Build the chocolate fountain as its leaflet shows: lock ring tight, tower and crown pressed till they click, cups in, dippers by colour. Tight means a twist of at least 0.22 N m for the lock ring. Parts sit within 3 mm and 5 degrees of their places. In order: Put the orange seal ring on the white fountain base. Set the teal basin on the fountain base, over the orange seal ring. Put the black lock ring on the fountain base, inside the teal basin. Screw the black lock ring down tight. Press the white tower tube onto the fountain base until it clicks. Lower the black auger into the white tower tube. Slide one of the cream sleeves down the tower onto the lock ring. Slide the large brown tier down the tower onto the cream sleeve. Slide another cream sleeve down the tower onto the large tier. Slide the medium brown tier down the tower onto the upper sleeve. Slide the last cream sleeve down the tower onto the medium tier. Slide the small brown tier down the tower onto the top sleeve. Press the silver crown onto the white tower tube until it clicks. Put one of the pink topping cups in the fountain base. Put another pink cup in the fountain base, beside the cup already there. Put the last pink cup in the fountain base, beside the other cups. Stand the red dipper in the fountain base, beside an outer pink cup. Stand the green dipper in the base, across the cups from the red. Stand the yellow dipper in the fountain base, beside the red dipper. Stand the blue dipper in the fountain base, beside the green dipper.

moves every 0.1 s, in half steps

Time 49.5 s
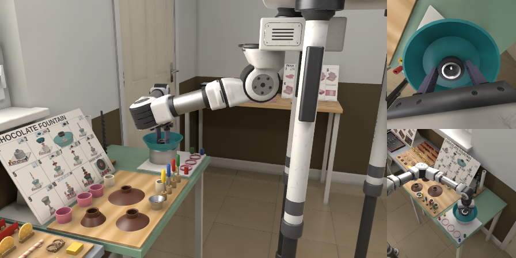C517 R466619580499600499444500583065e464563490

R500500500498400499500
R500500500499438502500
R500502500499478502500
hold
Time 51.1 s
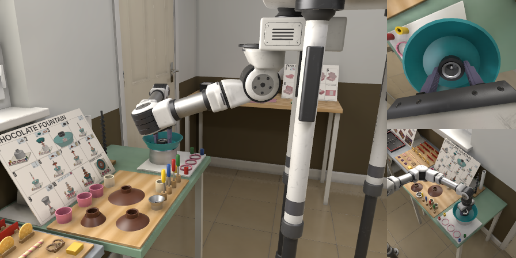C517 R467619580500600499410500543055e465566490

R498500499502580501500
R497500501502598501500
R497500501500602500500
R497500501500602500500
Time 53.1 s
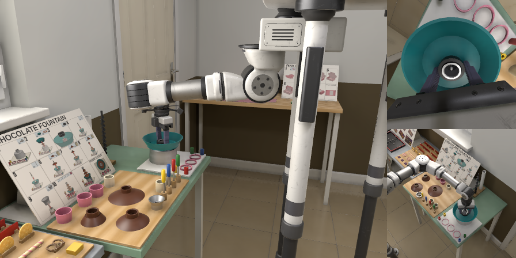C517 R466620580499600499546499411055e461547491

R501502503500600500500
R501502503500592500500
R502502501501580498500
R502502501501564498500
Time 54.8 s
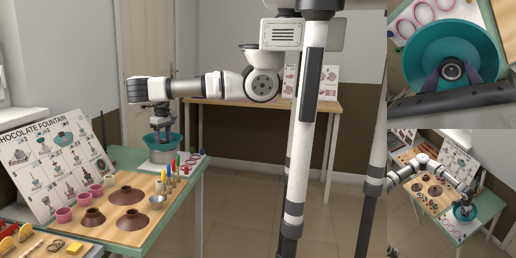C517 R466620580499600499438499422056e461544492

R499500502500526500500
R499500502500520500500
R499500502500512500500
hold
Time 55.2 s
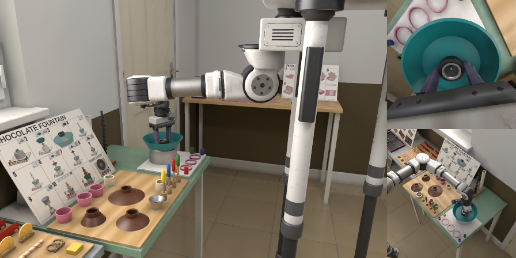C517 R466620580499600499430499429055e461544492

hold
R500500500500502500512
hold
hold
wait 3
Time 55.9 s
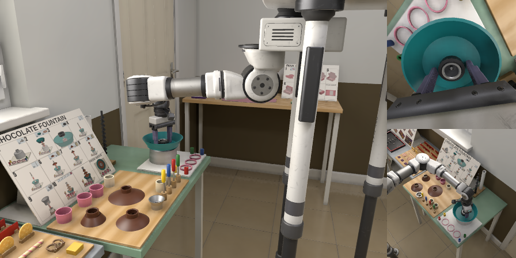C517 R466620580499600499429499429067e461544492

R500492500
R500476500
R493460496502498501500
R480446490502494504500
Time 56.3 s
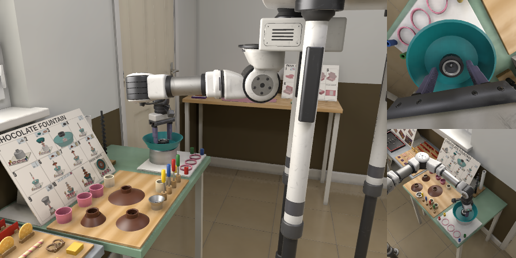C517 R466616580499600499429499430067e460541491

R460442478505488508497
R437446465505484510500
R421454457506482513500
R414458453506480513500
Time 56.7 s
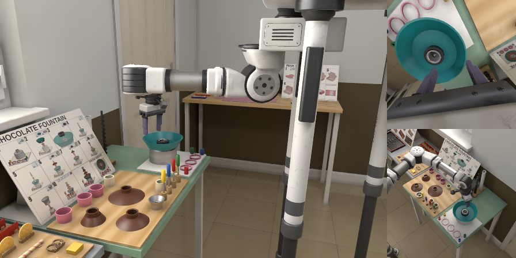C517 R456604574493600502436497423067e459534481

R411458458506480513497e501480447
R408458466506480513500e502484457
R405460476506480513497
R401458490508480514500
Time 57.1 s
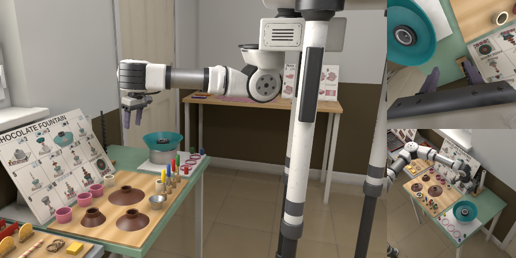C517 R433594565481598506451496413058e460529473

R403458502508480514497
R404456517508480514500
R405460527508480514497
R408464533506480513500
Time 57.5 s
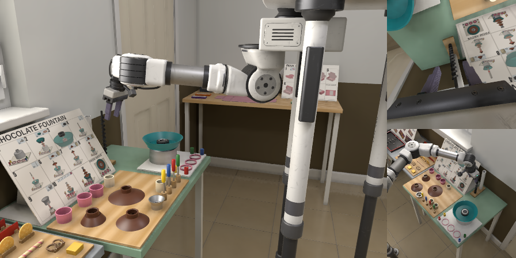C517 R412585567471595508465497406052e460526478

R411470535505480515497
R415482533507482516500
R431496526506484513500
R455510517505488508500
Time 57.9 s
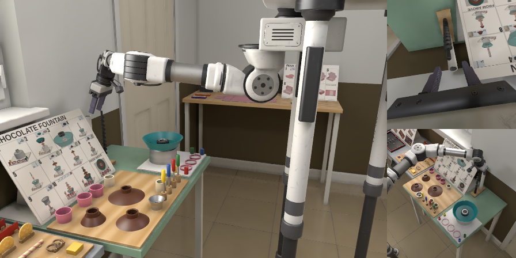C517 R396580573462592507477498403049e460526490

R476514509504494505500
hold
R499502502501500503503
hold
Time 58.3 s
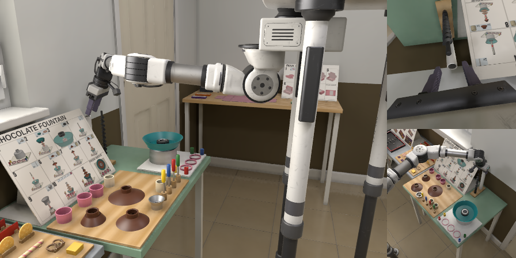C517 R391582574459591507481499402049e461527492

hold
hold
R500500500500500500503
R500500500500500500497
hold
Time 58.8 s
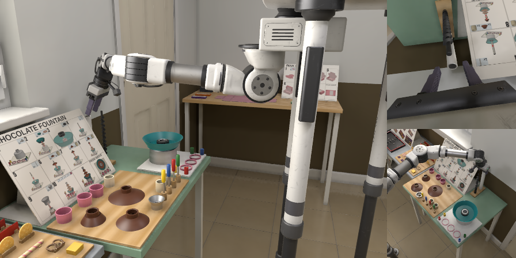C517 R391582575458590507481499402052e461527492

hold
R495512501498500499506
R489526503
R486538503
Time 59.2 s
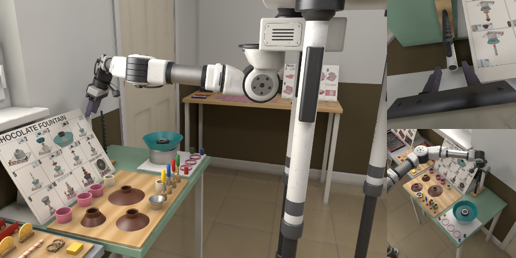C517 R390585575459591507481499402048e461529494

R483542501
R482538503
R485534502
R487528502
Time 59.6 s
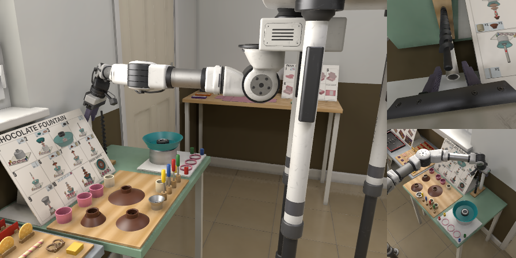C517 R387592575459591507481498402048e461533497

R490522501
R495512501
hold
hold
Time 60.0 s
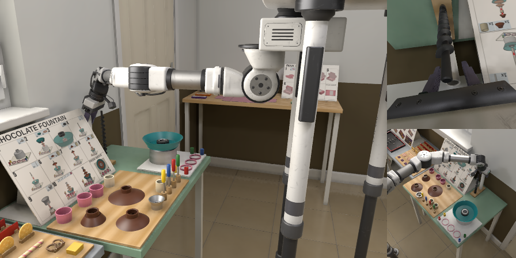C517 R385596576459591507481499402048e461535498

R500500500500500500466
hold
R500500500
hold
hold
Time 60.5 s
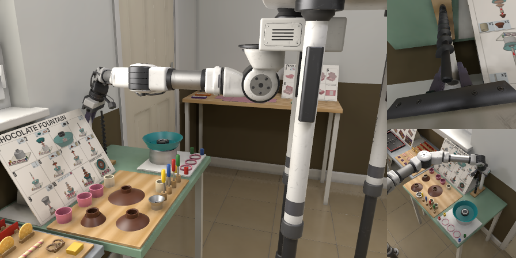C517 R385596576459591507481499402028e461535498

hold
R500498500
R500486500
R500474500
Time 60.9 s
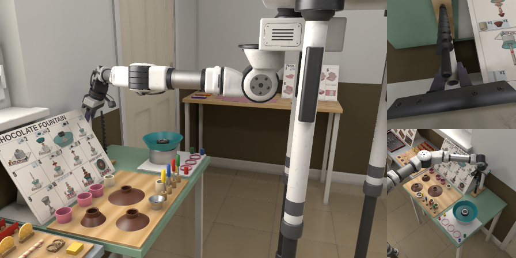C517 R385594576459591507481499402027e461535498

R500458500
R502450501
R509448505
R515452507
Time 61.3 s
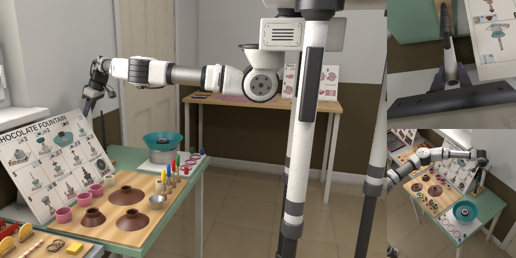C517 R386584576459591507481499402027e461530498

R518466509
R518482509
R512494507
hold
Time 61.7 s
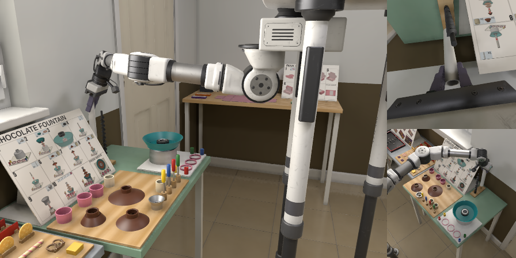C517 R389580578459591506481498402027e462527497

hold
hold
R515496507
R535490516500498500500
R558482528
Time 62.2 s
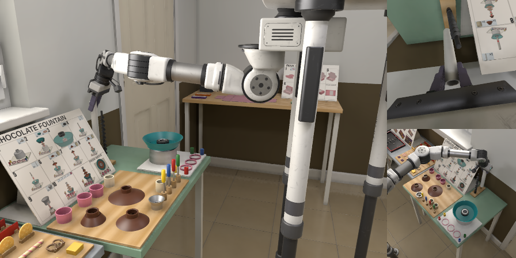C517 R393579579458591506482499402027e462526497

R576476536e503486499
R589474542
R596472542500498500500
R600470535
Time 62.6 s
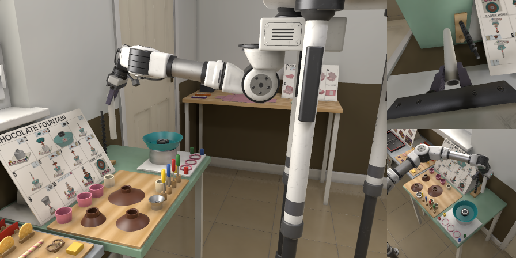C517 R411574588458590506483499402027e462521498

R602470524
R602470510
R603470496499498497500
R602470482
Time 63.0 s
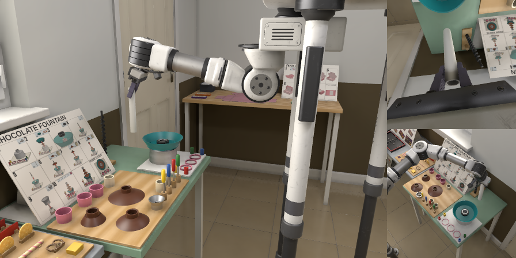C517 R431568592457590506483499401027e464515497

R601472472e502476478
R597478463500498500500e500480472
R592488460e500486477
R581510462498498499500
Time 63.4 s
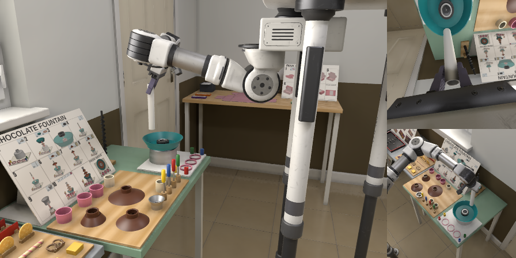C517 R455563584457590506484500401027e464510492

R567530470
R541540483499498497500
R516536493
R504522498
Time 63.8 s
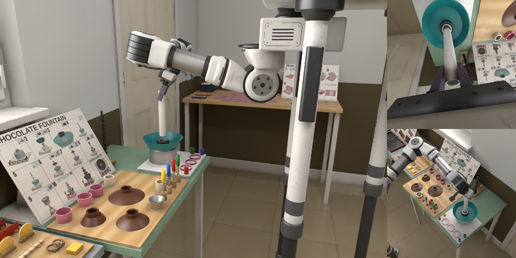C517 R465570580458591505486499401027e463512491

hold
hold
hold
R500508500
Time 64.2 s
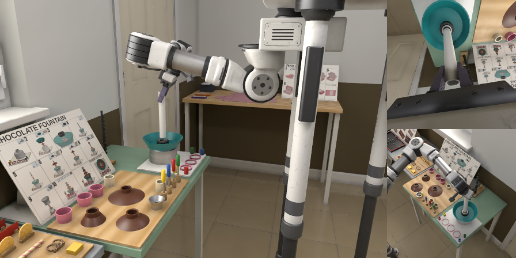C517 R465571580458591505486499401027e463513491

R500516500
R499518502
R499516502
R500516500
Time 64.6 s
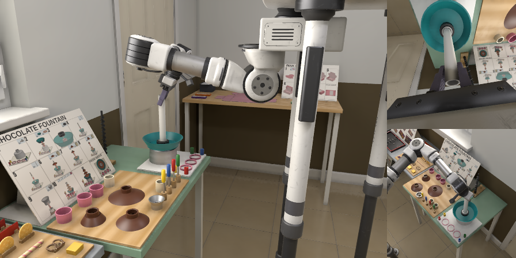C517 R465575580458591505486499401027e463514491

R501520498
R500528500
R500534500
R500530500
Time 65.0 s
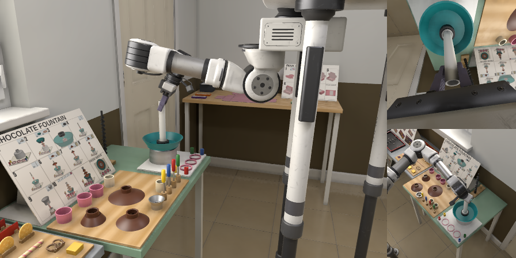C517 R464581580458591505486499401027e462517491

R500522500
hold
R500512500500500500500
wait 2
R500504500
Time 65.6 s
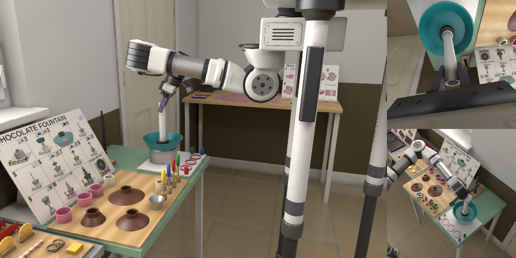C517 R465582580458590505486499401027e462518492

R500498500
hold
R500496500
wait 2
R500496500500500500515
R500496500500500500512
hold
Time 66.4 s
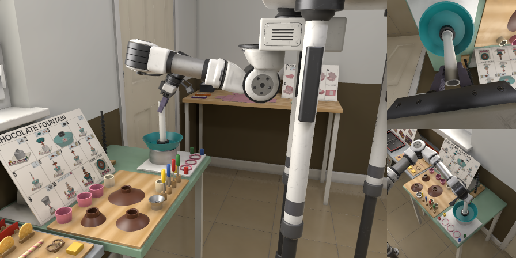C517 R465582580458591505486499401027e462517492

hold
hold
R500502500
R504494500
R511478497
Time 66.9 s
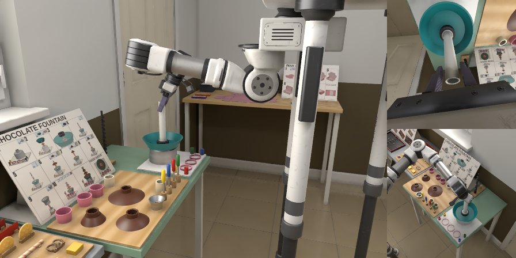C517 R465580580458591505486499401039e462517492

R518460497
R525446497
R506446494500500500490e504480493
R462456489499498497500
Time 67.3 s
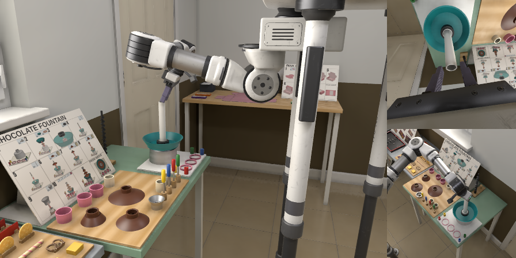C517 R467569579458591505486499401039e463512491

R424472487500496496500
R403484486500496496500
R396492486499496497500
R393496487499496497500
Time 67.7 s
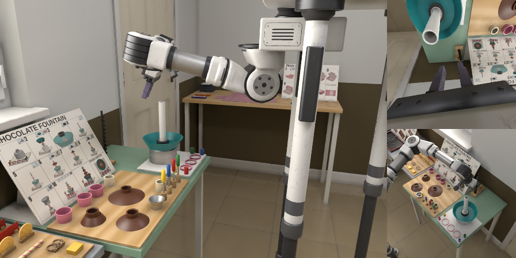C517 R446566576461592503489499401029e462512484

R392498486499496497500
R392498486501496498500
R393502487501496498500
R398506488
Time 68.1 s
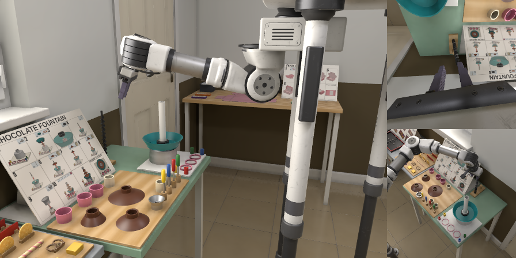C517 R425566573463593503492499400029e462515482

R407516488498498499500
R418530493499496497500
R439538496501496498500
R464536497
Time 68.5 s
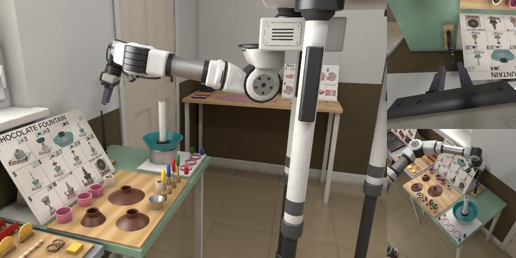C517 R407572570466594501494499400029e461519486

R484526500
R495510501500500500500
hold
R502500501
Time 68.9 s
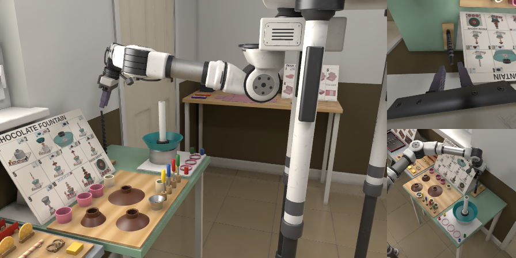C517 R406574571466594501494499400029e461521487

hold
hold
R496514500
R490528501
R487536502
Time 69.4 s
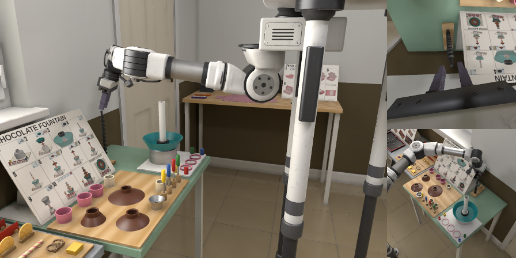C517 R405577571466594501494499400029e460523487

R488534500
R491530499
R493524500
R495514501
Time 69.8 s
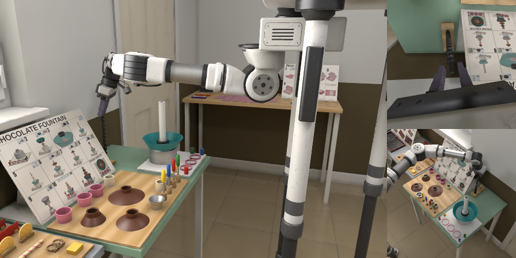C517 R403584571466594501494499400029e460526488

R497504501
hold
R500498500500500500471
hold
R500500500
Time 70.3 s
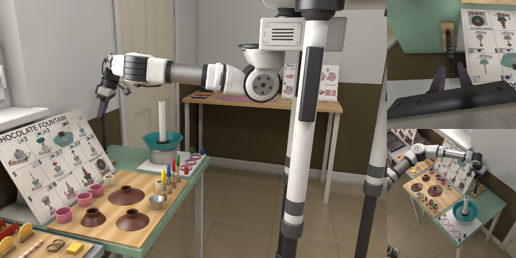C517 R402584571466594501494499400022e460526488

hold
hold
hold
R500498500
R500488500e500500500
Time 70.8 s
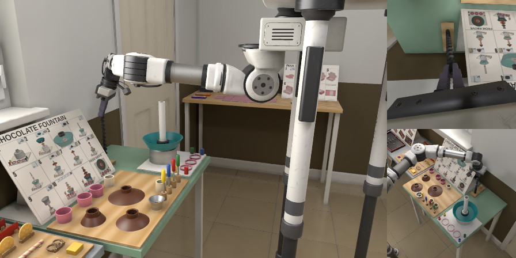C517 R402584571466594501494499400008e460526488

R500476500e500498500
R500462500e502486501
R500448500
R503442499500504500500
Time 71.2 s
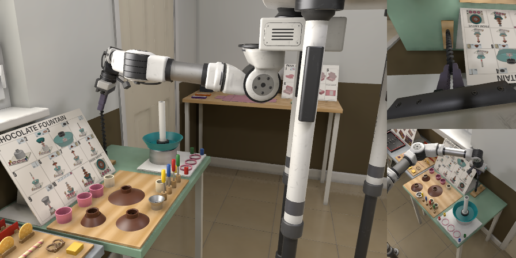C517 R402576571466594501494499400008e460524488

R506446501500508500500
R506456501500508500500
R504472500
R502486501500502500500
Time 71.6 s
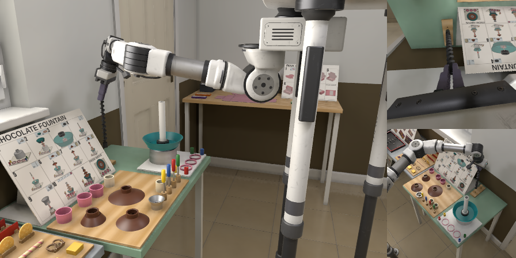C517 R403567571466594503490499401008e461519487

R502496501
hold
hold
R504484500500504500500
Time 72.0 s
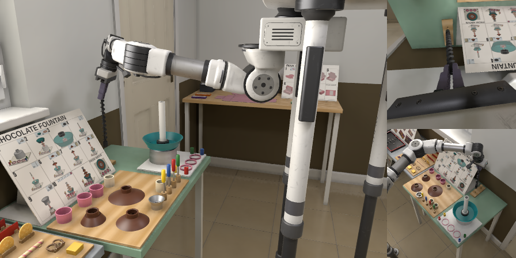C517 R404566571466594503489499401008e461519487

R512466503500508500500
R532446505500510500500
R551434508500514500500
R567428510500518500500
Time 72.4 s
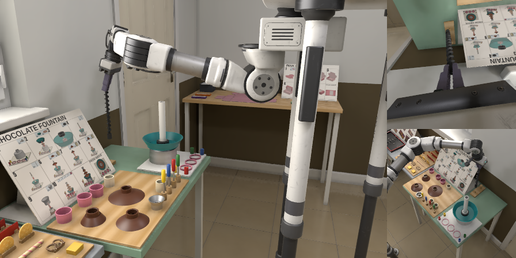C517 R410556572466594506481499402008e462513485

R573428511500518500500
R577430511498518499500
R582432512498518499500
R582432512500518500500
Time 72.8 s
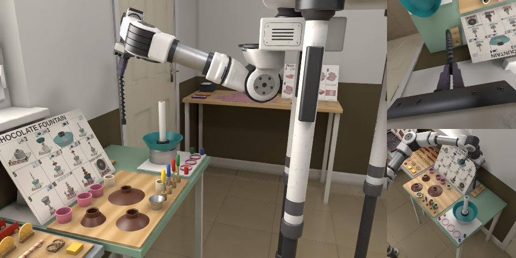C517 R427540575467594510468499405008e465504482

R580432511501518498500
R580432511499518497500
R582432512498518499500
R581434513500518500500
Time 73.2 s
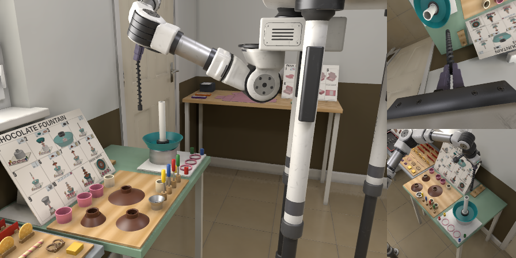C517 R445525577469594515455499411008e468496483

R582438512500518500500
R580446511501518498500
R573460511501520498500e508488514
R549488508500516500500
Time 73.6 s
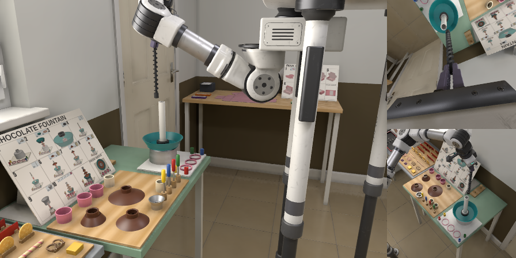C517 R462514580472594519443500418008e471491485

R526512504498512499500
R511512502
hold
hold
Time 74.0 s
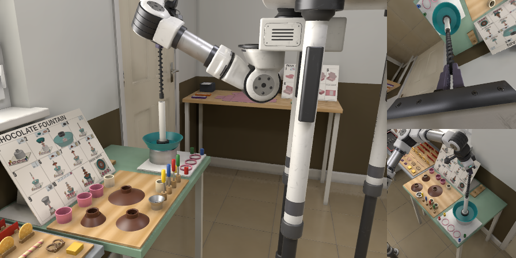C517 R466515581473594520438499421008e470492485

hold
R500510500
R500520500
R500520500
